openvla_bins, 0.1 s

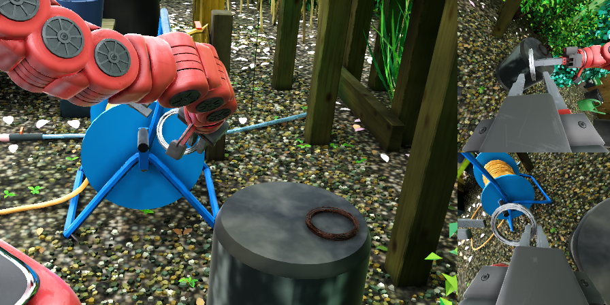R -60 -16 1022, -14 32 94, 76 64 -10, 11. L -161 -90 1038, 82 57 -7, 14 -31 -94, 38. Camera 857, 6 -89 -45

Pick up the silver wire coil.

128 128 128 128 128 128 0 128 128 128 128 128 128 122
